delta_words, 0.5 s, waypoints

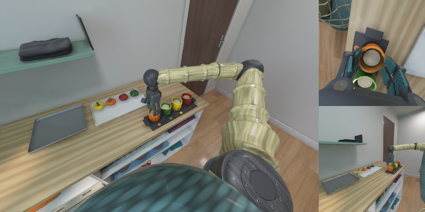R -36 511 473, 0 100 0, -53 0 85, 64. Base. Head -29 45. Camera 1437, 0 71 70, 100 0 0

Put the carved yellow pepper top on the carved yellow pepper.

R left 75 up 18 away 19 cw 4 B500500500
